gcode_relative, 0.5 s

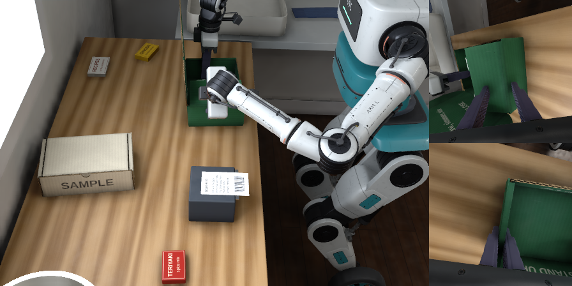R 528 -141 21, 7 -2 -100, -3 100 -2, 9. L 518 97 91, 8 -71 -70, -3 70 -71, 48. Base. Camera 577 1334 1024, -5 -75 -66, -100 3 3

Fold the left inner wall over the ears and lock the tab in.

T1 G91 G1 X0.0 Y0.0 Z0.0 A0.0 B0.0 C0.0 S0.1
T2 G91 G1 X-0.8 Y-11.4 Z-10.1 A22.5 B1.1 C-0.3 S52.8
